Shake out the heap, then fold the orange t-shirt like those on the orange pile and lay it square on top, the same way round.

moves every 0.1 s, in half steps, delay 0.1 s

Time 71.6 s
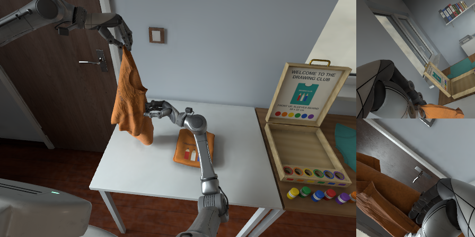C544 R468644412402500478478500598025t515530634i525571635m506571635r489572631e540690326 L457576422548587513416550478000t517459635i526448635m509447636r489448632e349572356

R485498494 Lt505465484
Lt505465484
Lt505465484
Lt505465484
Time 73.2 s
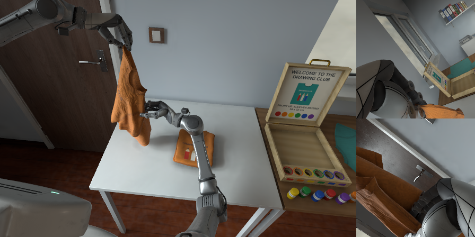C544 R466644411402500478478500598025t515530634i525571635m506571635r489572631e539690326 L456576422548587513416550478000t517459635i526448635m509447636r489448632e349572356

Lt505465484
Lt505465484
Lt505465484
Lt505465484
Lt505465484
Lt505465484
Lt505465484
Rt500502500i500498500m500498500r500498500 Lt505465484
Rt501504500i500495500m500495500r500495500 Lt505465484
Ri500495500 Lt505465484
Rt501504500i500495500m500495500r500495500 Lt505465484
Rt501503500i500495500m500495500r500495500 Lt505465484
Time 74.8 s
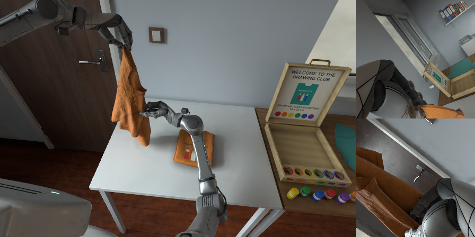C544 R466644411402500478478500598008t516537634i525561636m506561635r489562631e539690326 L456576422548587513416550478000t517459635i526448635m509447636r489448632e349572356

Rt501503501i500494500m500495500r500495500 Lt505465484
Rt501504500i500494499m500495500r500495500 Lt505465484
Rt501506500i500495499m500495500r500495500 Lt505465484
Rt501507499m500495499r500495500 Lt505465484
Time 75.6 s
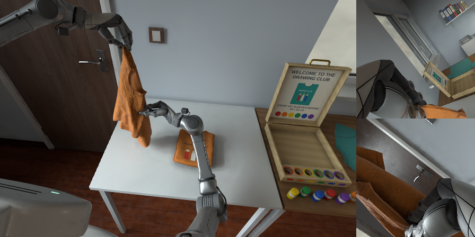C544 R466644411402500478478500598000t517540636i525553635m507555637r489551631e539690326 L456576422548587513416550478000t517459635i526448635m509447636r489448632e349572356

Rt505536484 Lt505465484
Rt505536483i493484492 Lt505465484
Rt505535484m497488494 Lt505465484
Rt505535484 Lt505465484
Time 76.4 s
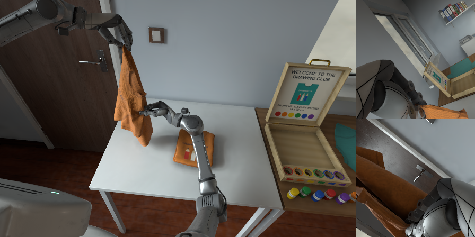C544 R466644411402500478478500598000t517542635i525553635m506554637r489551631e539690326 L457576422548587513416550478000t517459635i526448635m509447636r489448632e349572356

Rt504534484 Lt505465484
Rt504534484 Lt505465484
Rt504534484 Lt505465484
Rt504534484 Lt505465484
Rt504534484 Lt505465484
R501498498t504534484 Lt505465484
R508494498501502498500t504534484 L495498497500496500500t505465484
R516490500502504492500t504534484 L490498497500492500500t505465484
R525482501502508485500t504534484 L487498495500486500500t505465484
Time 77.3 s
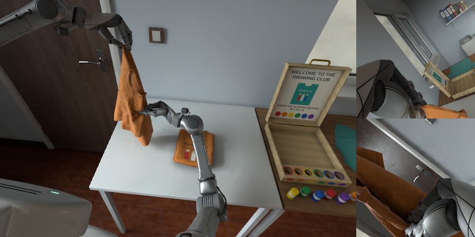C544 R467644412402501479479500598000t517542635i525554636m506554637r489551631e541689326 L456577422548587514417550476000t517459635i526448635m509447636r489448632e347571355

R532476500502512480500t504534484 L482502494500480500500t505465484
R541472501502514478500t504534484e552460507 L479502497500476500500t505465484
R543468502503516476500t504534484e553454508 L476502497502474501500t505465484
R542462504502516473500t504534484e554444511 L476504497502472501500t505465484
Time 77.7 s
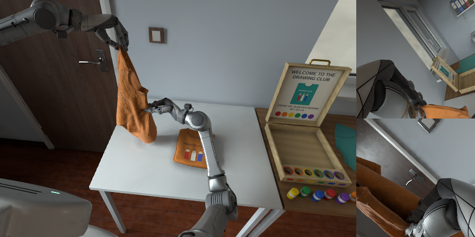C544 R473640412402513486486501599000t517542635i525554636m506554637r489551631e549684327 L453577422546587519420550467000t517459635i526448635m509447636r489448632e344568351

R537460503503516472500t504534484e554438511 L474504496500472500500t505465484
R533458503503516472500t504534484 L474502496500474500500t505465484
R530458504502518473500t504534484 L473504498500474500500t505465484
R528456503501518475500t504534484 L472504500500472500500t505465483e501464463
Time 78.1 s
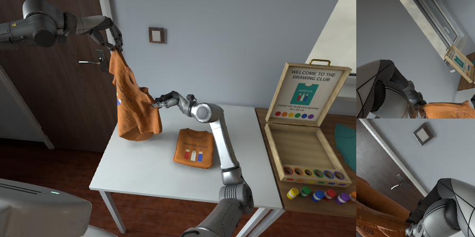C544 R482633414406534500500501600000t517542635i525554636m506554637r489551631e563668329 L447578423541587529429550450000t517459635i526447635m509447636r489448632e339559340

R526452504500520477500t504534484 L473504498500472500500t505465483
R524446503497520477500t504534484 L475502499500474500500t505465483
R523440504496522479500t504534484 L473504503500474500500t505465483
R520438505494524478500t504534484 L472506504500474500500t505465483
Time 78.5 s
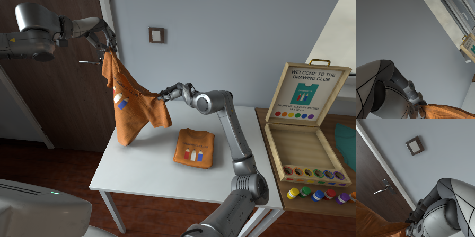C544 R488623416414549512514501599000t517542635i525554636m506554637r489551631e569652332 L441579424534587536440550437000t517459635i526447635m509447636r489448632e338554334

R519436504494524478500t504534484 L472504504500472500500t505465483
R517434503494522478500t504534484 L474504505500472500500t505465483
R512438503496522479500t504534484 L476502505502474501500t505465483
R507444504497522477500t504534484e487422527 L479502504500474500500t505465483e506496501
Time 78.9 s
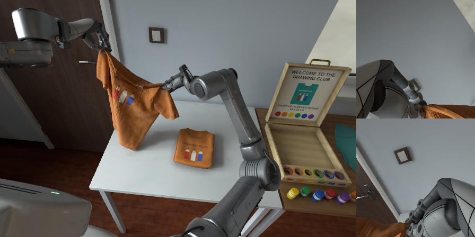C544 R492611418425562523531502595000t517542635i525554636m506554637r489551631e571633336 L435581426527587542453550427000t517459635i525447635m509447636r489448632e336556334

R504450505497520477500t504534484e479430527 L482502503500476500500t505465483
R500456504501512475500t504534484 L485502503500480500500t505465483
R498460503507502472500t504534484 L487502502500484500500t504465483
R496462502511496469500t504534484 L487502502500488500500t504465483
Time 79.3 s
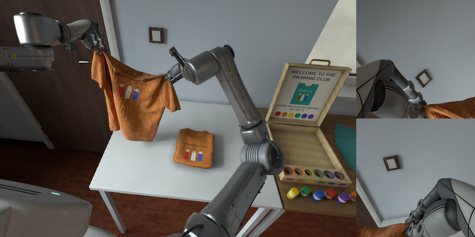C544 R493602420439573530541496591000t517542635i525554636m506554637r489551631e568620341 L431581427520587546465550420000t517459635i525447635m509447636r489448632e337555334

R498462503511496469500t504534484 L488502500502488501500t504465483
R495464504510496471500t504534484 L488502500502488501500t504465483
R495466504510496471500t504534484 L488502500500488500500t504465483
R495468501511496469500t504534484 L489502503500488500500t504465483
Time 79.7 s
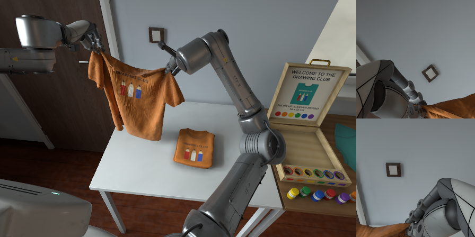C544 R494596421453582534537483591000t517543635i525554636m506554637r489551631e566612342 L429582428516586548471550418000t517459635i525447635m509447636r489448632e337555334

R496468502511496469500t504534484 L490500501499488502500t504465484
R495470501510496471500t504534484 L490500501500488500500t504465484
R495472501510496471500t504534484 L493500500500488500500t504465483
R495476501510496471500t504534484 L493502500500488500500t504465483
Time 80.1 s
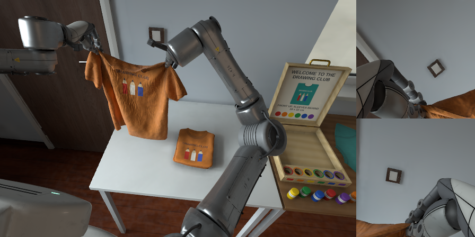C544 R493590422472588539528468591000t517543635i525554636m506554637r489551631e562602343 L426583429512587549479550416000t517459635i526447635m509447636r489448632e339554334

R495478501510496471500t504534484 L493500500500488500500t504465483
R495480501510496471500t504534484 L496500500500488500500t504465484
R493482500510496471500t504533484 L498500499502488501500t504465484
R494488499509496473500t504533484 L498500499502488501500t504465484e518488506
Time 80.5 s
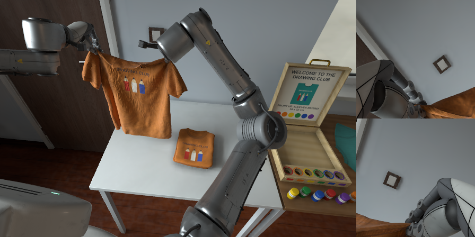C544 R493586423488589544519458589000t517543635i525554636m506554637r489551631e560597343 L425583430509587549486550414000t517459635i526447635m509447636r489448632e340554335

R495490497509496477500t504533484e490492506 L498500499500490500500t504465483
R497494498506498482500t504533484 L501498498500494500500t504465483
R497496498504498489500t504533484 L501500498499496502500t504465483
Rt504533484 Lt504465484
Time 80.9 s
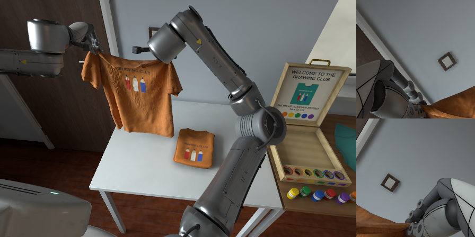C544 R493584424502587549509451587000t517543635i525554636m506554637r489551631e559594344 L425584430505587550491550414000t517459635i526447635m509447636r489448632e343552335

R499496497501500498500t504533484 L499498497500498500500t504465484
Rt504533484 Lt504465484
R500498496t504533484 Lt504465483
Rt504533484 Lt504465483
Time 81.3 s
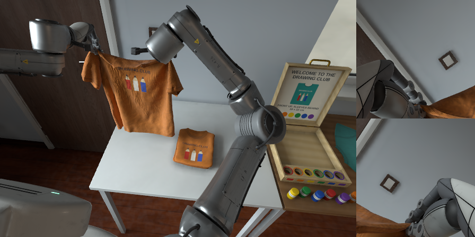C544 R492584424504587550507450586000t517543635i525554636m506554637r489551631e558593344 L425584430504587550492550414000t517459635i526447635m509447636r489448632e343551335

Rt504533484 Lt504465483
R501498498t504533484 Lt504465484
Rt504533484 Lt504465484
Rt504533484 Lt504465484
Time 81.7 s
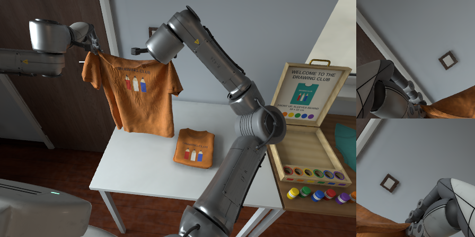C544 R492584424504587549507450586000t517543635i525554636m506554637r489551631e558594344 L425584430504587550492550414000t517459635i526447635m509447636r489448632e343551335

Rt504533484 Lt504465483
Rt504533484 Lt504465483
Rt504533484 Lt504465483
Rt504533484 Lt504465484
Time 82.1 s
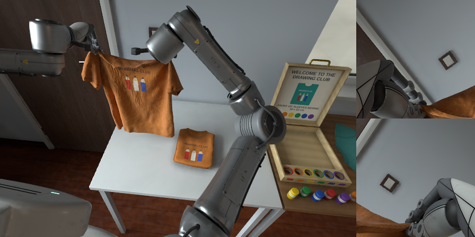C544 R492584424504587549507450587000t517543635i525554636m506554637r489551631e558594344 L425584430504587550492550414000t517459635i526447635m509447636r489448632e343551335

Rt504533484 Lt504465484
Rt504533484 Lt504465484
Rt504533484 Lt504465483
R500498504t504533484 L500498504t504465483
R502498517503500499500t504533484 L502498517503500499500t504465483
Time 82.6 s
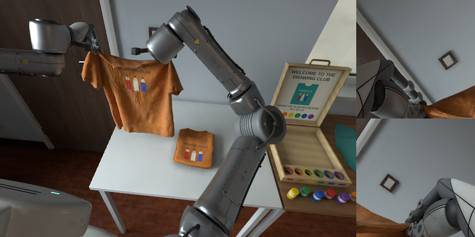C544 R493584424504587549507450586000t517543635i525554636m506554637r489551631e558594344 L425584430504587550492550414000t517459635i526447635m509447636r489448632e343551336

R503500539505500499500t504533484 L503498539505500499500t504465484
R503502558507500500500t504533484 L503500558507500500500t504465484
R504502576510500499500t504533484 L502502575510500499500t504465484e527520541
R504502588512500500500t504533484 L504504588513500498500t504465483e533524547
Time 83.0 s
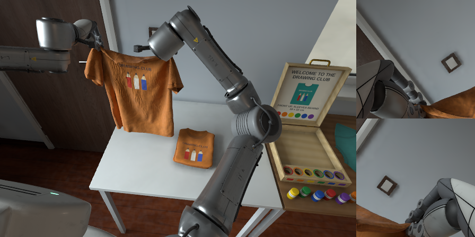C544 R493584436505585553507447584000t517543635i525554636m506554637r489551631e555595346 L425584442504585553493553416000t517459635i526447635m509447636r489448632e347554341

R505504594514500499500t504533484 L503504594514500499500t504465483e534532553
R506506596517500498500t504533484 L503506597517500498500t504465483e536540558
R506510596520500498500t504533484 L503510597518500497500t504465483e535548560
R504512595522500499500t504533484 L502514596520500498500t504465483e536556561
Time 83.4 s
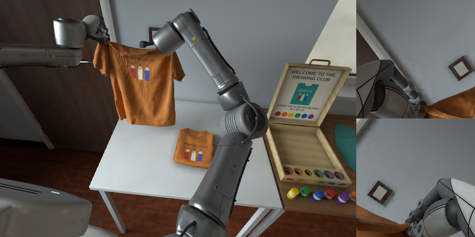C544 R494585454505580560507440580000t517543635i525554636m506554637r489551631e550597350 L426585460505580560493560421000t517459635i526447635m509447636r489448632e352558349

R505520594524500498500t504533484 L501518593524500498500t504465483e533566561
R504526593527500497500t504533484 L501524593527500497500t504465483e531580565
R503538578532500498500t504533484 L502536580530502497500t504465483e521594563
R502546557533500499500t504533484e487548513 L502548557533502496500t504465483e508600553
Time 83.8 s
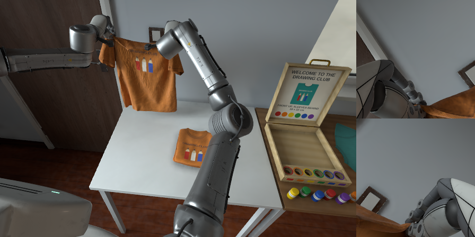C544 R495590475506570571506428569000t517543635i525554636m506554637r489551631e543603355 L427589481506570572494572431000t517459635i526447635m509447636r489448632e359570360

R499560518526500499500t504533484e513532498 L499562518527500497500t504465483e493584535
R496570475510500499500t504533484e532520489 L497572477510500499500t504465483e479552513
R497576445497500501500t504533484e543516481 L495576446498500499500t504465484e468534500
R497576433493500500500t504533484e543506479 L496574432494500499500t504465484e466522494
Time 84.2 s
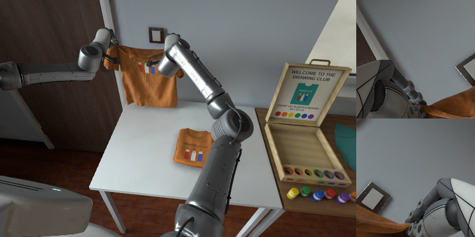C544 R495605475507560580505420560000t517543635i525554636m506554637r489551631e548610354 L426605481507561579495580440000t517459635i525447635m509447636r489448632e355585366

R497578433491500499500t504533484e541500478 L496576432493500500500t504465483
R496578435490500501500t504533484e535496479 L496578435490500501500t504465483
R496576432489500503500t504533484e533500480 L495578434490500501500t504465483
R495572430487502502500t504533484 L495576430488500500500t504465483
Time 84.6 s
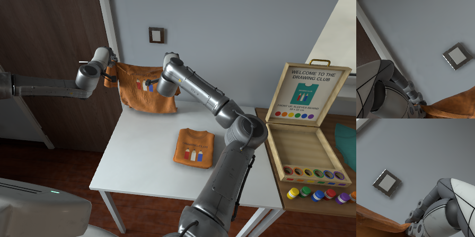C544 R494620464506564577505423564000t517543635i525554636m506554637r489551631e555610350 L425619470507564576495577436000t517459635i525447635m509447636r489448632e349588365

R494570427487502499500t504533484 L494570427487500502500t504465483
R494570427487500499500t504533484 L494570427487500502500t504465483
R495568425486500501500t504533484 L494568427487500502500t504465483e482516494
R495568425486500501500t504533484 L495570425487500502500t504465483e484514495
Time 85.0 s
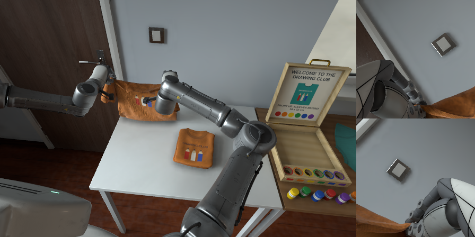C544 R493635449506570571506428569000t517543635i525554636m506554637r489551631e561613346 L424634455507570571494572430000t517459635i526447635m509447636r489448632e343592363

R494566423487500502500t504533484 L494566423487500502500t504465483e486514496
R494566423488500500500t504533484 L493566422487500502500t504465483e488518497
R493564422487500499500t504533484 L494566420487500502500t504465483e489520498
R493562422487500499500t504533484 L496566421487500502500t504465483e488524500
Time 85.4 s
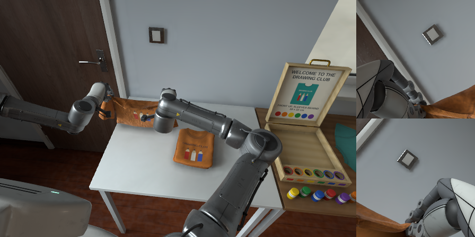C544 R491651431505576565506435576000t517543635i525554636m506554637r489551631e567619342 L422650437506576565494565424000t517459635i526447635m509447636r489448632e339595361

R494562420486502501500t504533484 L494564420486500501500t504465484e493520500
R494562420486502501500t504533484 L494562420485500503500t504465484
R492560419483500502500t504533484 L492560419485500503500t504465484
R493558417483500502500t504533484 L493560417483500502500t504465484
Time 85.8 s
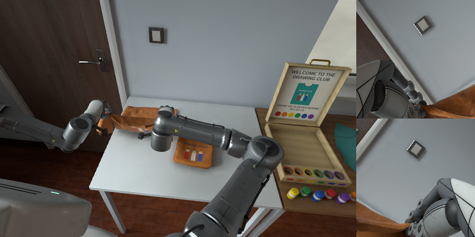C544 R490662417505581559507441581000t517543635i525554636m506554637r489551631e569623340 L421662423506581558493559419000t517459635i526447635m509447636r489448632e337599361

R494554420484500500500t504533484 L494556423483500502500t504465484e498522503
R495546430486500501500t504533484 L495548430486500501500t504465484e502520504
R496538444488500500500t504533484 L497538442489500503500t504465484e501516505
R496528456491500499500t504533484 L498528457492500502500t504465484e504516505
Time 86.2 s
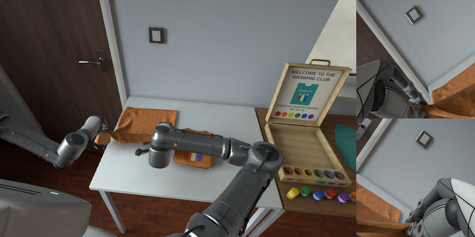C544 R489673401504586550508450586000t517543635i525554636m506554637r489551631e570628338 L420673407505587550493550414000t517459635i526447635m509447636r489448632e335604361

R497516470494500499500t504533484 L497516473495500501500t504465484
Rt504533484 L499506486t504465484
Rt504533484 Lt504465484
Rt504533484 Lt504465484
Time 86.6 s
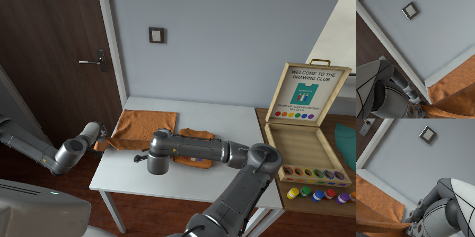C544 R488677396504588547507453588000t517543635i525554636m506554637r489551631e570630338 L419676403504588547492547412000t517458635i526447635m509447636r489448632e335606362

Rt504533484 Lt504465484
Rt504533484 Lt504465484
Rt504533484 Lt504465484
Rt504533484 Lt504465484
Rt504533484 Lt504465484
Rt504533484 Lt504465484
Rt504533484 Lt504465484
Rt504533484 Lt504465484
Rt504533484 Lt504465484
Rt504533484 Lt504465484
Rt504533484 Lt504465484
Rt504533484 Lt504465484
Rt504533484 Lt504465484
Rt504533484 Lt504465484
Rt504533484 Lt504465484
Rt504533484 Lt504465484
Rt504533484 Lt504465484
Rt504533484 Lt504465484
Rt504533484 Lt504465484
Rt504533484 Lt504465484
Rt504533484 Lt504465484
Rt504533484 Lt504465484
Rt504533484 Lt504465484
Rt504533484 Lt504465484
Rt504533484 Lt504465484
Rt504533484 Lt504465484
Rt504533484 Lt504465484
Rt504533484 Lt504465484
Rt504533484 Lt504465484
Rt504533484 Lt504465484
Rt504533484 Lt504465484
Rt504533484 Lt504465484
Rt504533484 Lt504465484
Rt504533484 Lt504465484
Rt504533484 Lt504465484
Rt504533484 Lt504465484
Rt504533484 Lt504465484
Rt504533484 Lt504465484
Rt504533484 Lt504465484
Rt504533484 Lt504465484
Rt504533484 Lt504465484
Rt504533484 Lt504465484
Rt504533484 Lt504465484
Rt504533484 Lt504465484
Rt504533484 Lt504465484
Rt504533484 Lt504465484e494512499
Rt504533484 Lt504465484e485538494
Rt504533484 Lt504465484e475566488
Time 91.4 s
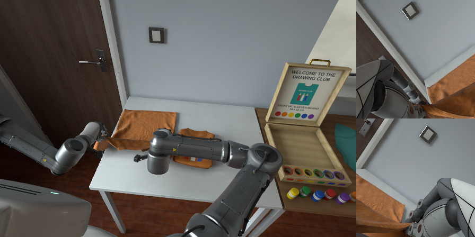C544 R488676397504588547507453588000t517543635i525554636m506554637r489551631e570630338 L420676403504588547492547412000t517458635i526447635m509447636r489448632e334609361

Rt504533484 Lt504465484e470578484
Rt504533484 Lt504465484e475580483
Rt504533484 Lt504465484e481582482
Rt504533484 Lt504465484e482582480
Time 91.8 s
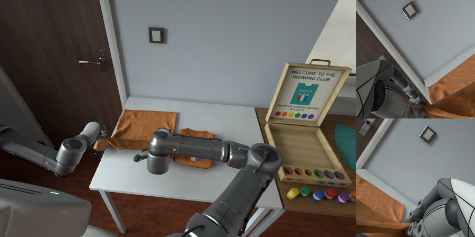C544 R488676397504588547507453588000t517543635i525554636m506554637r489551631e570630338 L419676403504588547492547412000t517458635i526447635m509447636r489448632e330621359

R501500498t504533484 Lt504465484e489582480
Rt504533484 Lt504465484e490582478
Rt504533484 Lt504465484e497584477
R500498493497500501500t504533484 L500500493500500500500t504465484e499564481
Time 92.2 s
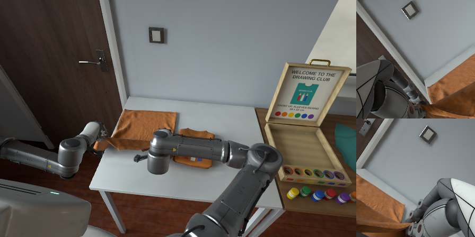C544 R488677397504588547507453588000t517543635i525554636m506554637r489551631e570630338 L419676403504588547492547412000t517458635i526447635m509447636r489448632e326642353

R500498484496500500500t504533484 L499500486497500501500t504465484e501530491
R502498473493500500500t504533484 L501498475495500501500t504465484
R502502464490500501500t504533484 L502500464491500499500t504465484
R502502462490502501500t504533484 L507500460490500501500t504465484e511546493
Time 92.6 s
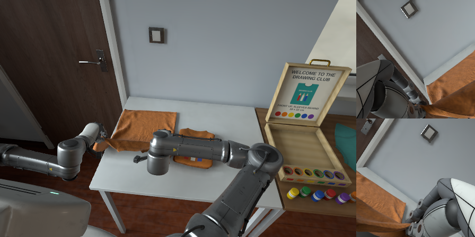C544 R488677393504590544508456590000t517543635i525554636m506554637r489551631e571629337 L419677399504590544492544411000t517458635i526447635m509447636r489448632e326646352

R502502462488502500500t504533484 L516500461490502501500t504465484e534624474
R503504463488500500500t504533484 L515500462490502501500t504465484e573708439
R504504461487500502500t504533484 L502504462490498501500t504465484e625750402
R506506455486500501500t504533484 L496508456487496502500t504465484e695754373
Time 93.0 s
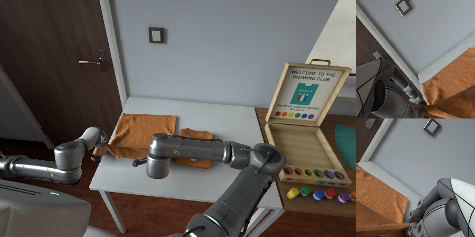C544 R489678386504593537508462592000t517543635i525554636m506554637r489551631e571628337 L422677392505593538490538408000t517458635i526447635m509447636r489448632e333669346

R511508451486500501500t504533484 L500514449486496504500t504465484e735704369
R514510448487500502500t504533484 L508516447488498505500t504465484e731632383
R516512449487500502500t504533484 L514514448491498504500t504465484e699574401
R513514450488500500500t504533484 L516516449489498503500t504465484e666538414
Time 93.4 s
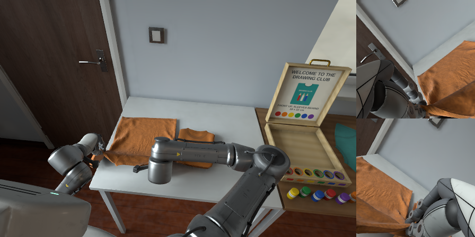C544 R490680376502596529509471595000t517543635i525554636m506554637r489551631e574628335 L421679382504596528491529405000t517458635i526447635m509447636r489448632e375710321

R509520457488500500500t504533484 L512522456489498503500t504465484e620520422
R502532462491500499500t504533484 L505532464492500502500t504465484e571514426
R493542473494500499500t504533484 L496542472496500502500t504466484e521516429
R487548483t504533484 L488548481t504466484e471516439
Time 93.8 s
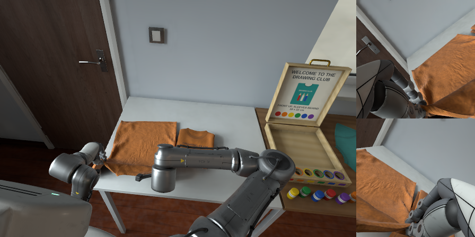C544 R493685367502598522509478597000t517543635i525554636m506554637r489551631e576630332 L424684373503598521492522403000t517458635i526447635m509447636r489448632e400716303

R482548487500500500500t504533484 L484550488t504466484e447516444
R479548488t504533484 L481550489t504466484e436512444
R478548487504500500500t504533484 L479548488503500499500t504466484e420508446
R476548490505500499500t504533484 L477548489505500499500t504466484e407504450
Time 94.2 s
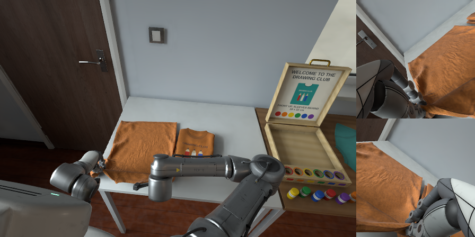C544 R489696364502598521509479597000t517543635i525554636m506554637r489551631e572641334 L420696370502598521491521403000t517458635i526447635m509447636r489448632e387720288

R478546494505500499500t504533484 L478546494505500499500t504466484e407500457
R486542501507500500500t504533484e475504523 L486542501507500500500t504466484e416494469
R491534504t504533484e464452546 L494534506507500500500t504466484e436492479
R496524507504500500500t504533484e454422559 L497524505505500499500t504466484
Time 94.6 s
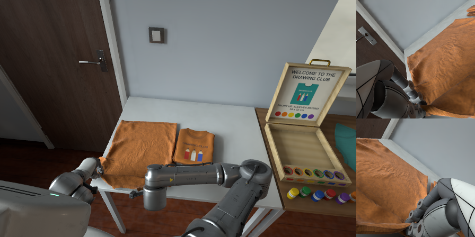C544 R486705363502597525509475597000t517543635i525554636m506554637r489551631e568646336 L417704369502597525492525404000t517458635i526447635m509447636r489448632e373719282

R501510505503500499500t504533484e464436541 L498514503t504465484
R503502502t504533484e483468518 Lt504465484
Rt504533484e495490504 Lt504466484
Rt504533484 Lt504466484
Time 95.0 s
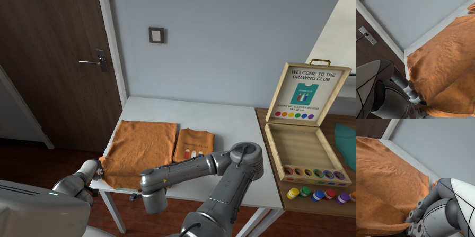C544 R486708365502596527509473596000t517543635i525554636m506554637r489551631e561635344 L417708370502596527492527404000t517458635i526447635m509447636r489448632e369719279

Rt504533484 Lt504466484
Rt504533484 Lt504465484
Rt504533484 Lt504465484
Rt504533484 L499500502t504466484
Rt504533484 Lt504466484
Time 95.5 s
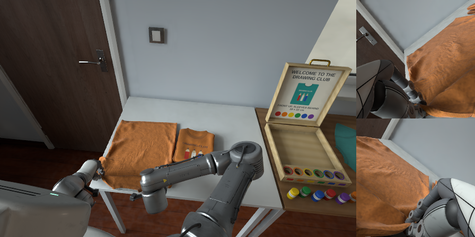C544 R486708365502596527509473596000t517543635i525554636m506554637r489551631e561634344 L417708370502596527492527404000t517458635i526447635m509447636r489448632e369718279

Rt504533484 Lt504466484
Rt504533484 Lt504465484
Rt504533484 Lt504465484
Rt504532485i495481491m499489494r500501500 Lt504467484i494518491m497511494
Rt502519491i498492496m500499496r500509501 Lt502480491i497507497m498501497r500492501
Rt498495498i500513501m502518501r500516501 Lt499503498i500487501m499487500r500479502
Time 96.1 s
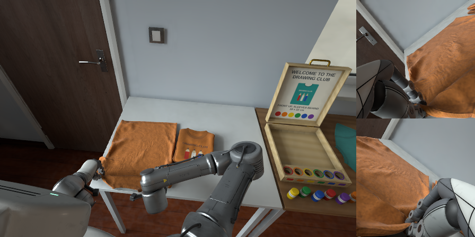C544 R486708364502596527509473596000t517543635i525554636m504553636r489551631e561634344 L417708371502596527492527404000t517458635i526447635m509447636r489448632e369718279

Rt496479500i500524500m500523500r500525501 Lt497518499i500477500m499480499r500477501
Rt496476500m501518500r500517499 Lt496523500i500477500m499478500r500478500
Ri499516499m500512499 Lt497519500i499483499m498484499r500490498
Rt499494500i499505500r500506499 Lt499507500i499493500m499492500
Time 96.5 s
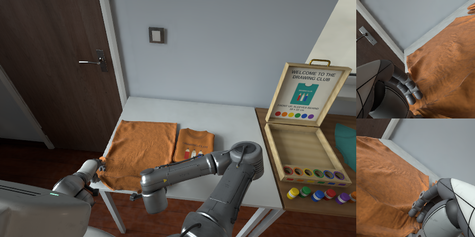C544 R486708365502596527509473596038t514523634i525578636m506576635r489575631e561634344 L417708371502596527492527404038t514477634i525422636m507423635r489421632e369718279

hold
Lt500499500
Lt500499500i500501500
hold
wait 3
